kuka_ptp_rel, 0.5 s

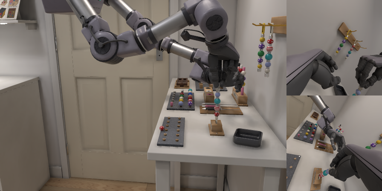R joints 30 17 86 48 -97 -55, 570 -293 159, 1 -2 -100, 46 89 -1, 3, tips 16 38 124, 21 57 126, 5 54 125, -12 43 55, -28 40 51. L joints 42 -17 27 100 -43 -51, 619 -186 142, 0 -98 -19, -95 6 -29, 21, tips 15 -29 125, 22 -65 126, 5 -65 125, -12 -65 122, -32 -65 109. Torso joints 620. Base. Camera 481 -1140 338, -17 95 -25, 99 17 -2

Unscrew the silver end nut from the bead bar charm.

R: PTP_REL {A1 1.82, A2 -0.01, A3 -2.96, A4 1.44, A5 -2.16, A6 -4.70}
R: GRIP(5.1)
R: SET_thumb({thumb_x -0.9, thumb_y -11.3, thumb_z 3.4})
R: SET_index({index_x 1.0, index_y 8.0, index_z 2.3})
R: SET_middle({middle_x 0.0, middle_y 4.4, middle_z 1.5})
L: PTP_REL {A1 -0.41, A2 -0.10, A3 0.72, A4 -0.50, A5 0.09, A6 0.50}
L: GRIP(20.4)
